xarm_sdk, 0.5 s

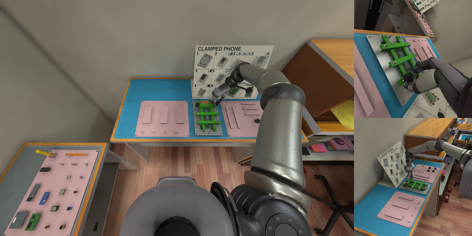R 542 -227 70, -4 -2 -100, -34 94 0, 18, tips 12 23 104, 20 54 105, 5 54 105, -9 36 47. Base. Head 0 59. Camera 120 -2 603, 51 0 -86, 0 -100 0
arm.set_servo_cartesian([542.4, -227.5, 69.8, -179.8, -2.6, -160.2])
arm.set_gripper_position(194)
arm.move_thumb(12.2, 22.8, 104.1)
arm.move_index(20.1, 54.0, 105.1)
arm.move_middle(5.2, 53.7, 104.8)
arm.move_ring(-8.6, 35.8, 47.2)
base.move(0.0, 0.0, 0.0)
head.move(0.1, 59.0)

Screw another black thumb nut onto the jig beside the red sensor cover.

arm.set_servo_cartesian([543.5, -227.6, 66.9, -179.7, -2.2, -160.2])
arm.set_gripper_position(33)
arm.move_thumb(13.7, 33.1, 101.3)
arm.move_index(19.1, 47.6, 103.1)
arm.move_middle(5.2, 50.5, 103.7)
base.move(0.1, 0.0, 0.0)
